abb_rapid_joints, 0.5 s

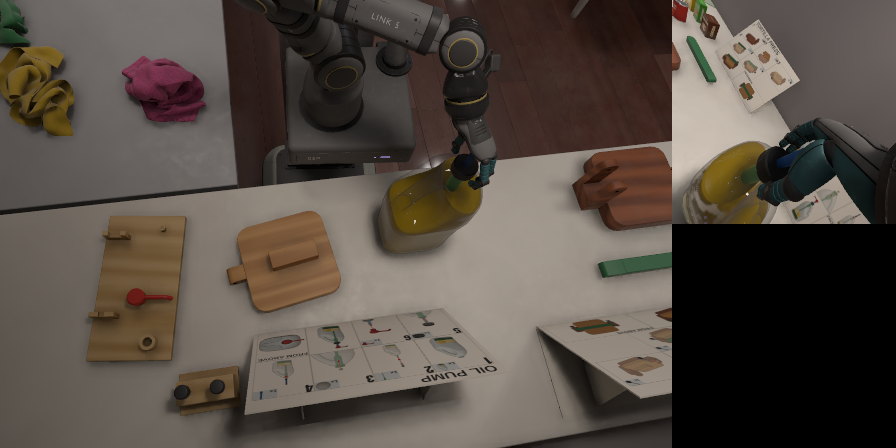R joints 80 36 140 125 -51 59 53, 323 213 326, -1 0 -100, 91 41 -1, 54, tips 12 6 105, 18 72 106, 3 73 105. Torso joints 507. Base. Camera 685 -77 1020, -35 8 -93, 6 100 6
MoveAbsJ [79.9,36.3,139.5,125.5,-51.1,59.3,52.7], vmax, fine, tool0;
g_MoveTo 53.6;
Set_thumb [12.4,6.4,104.5];
Set_index [17.9,72.5,105.7];
Set_middle [2.9,72.6,105.4];
Set_torso [507.2];
Set_base [0.0,0.0,0.0];

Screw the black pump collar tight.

MoveAbsJ [50.7,66.6,120.4,112.4,-43.0,71.9,-20.0], vmax, fine, tool0;
g_MoveTo 53.7;
Set_thumb [12.4,6.0,104.5];
Set_index [17.3,72.4,105.7];
Set_middle [3.0,73.3,105.4];
Set_base [0.1,0.0,0.0];
